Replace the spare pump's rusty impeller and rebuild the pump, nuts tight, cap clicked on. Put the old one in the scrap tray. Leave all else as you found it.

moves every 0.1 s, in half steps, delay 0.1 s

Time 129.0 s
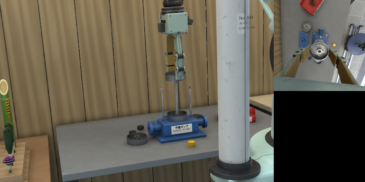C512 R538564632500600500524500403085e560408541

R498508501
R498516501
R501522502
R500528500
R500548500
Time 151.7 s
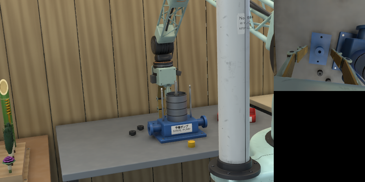C512 R528625670500600499524499403110e550469579

R500502500
R500500500
R500498500500500500469
hold
hold
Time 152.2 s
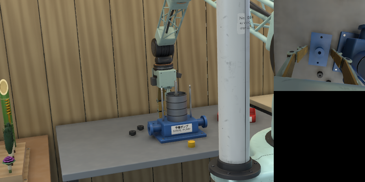C512 R529626670500600500524500403110e551469579

hold
hold
hold
hold
hold
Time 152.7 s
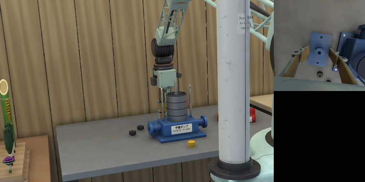C512 R529626670500600500524500403089e551469579

R500478500
R500452500
R500410500
R500380500
R500362496
R501360493
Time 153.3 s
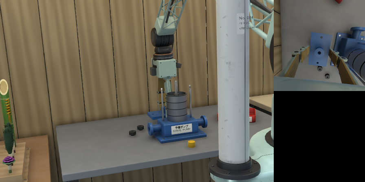C512 R529611670500600500524500403089e552458575

R504364485
R505364478
R508366465
R511374453
R517394431
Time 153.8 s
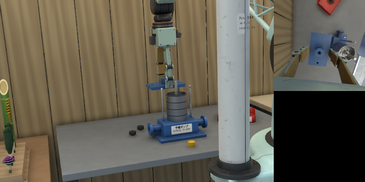C512 R530576665500600501524501403089e554435563

R522416415
R527452395
R528482388
R525510401
R517524426
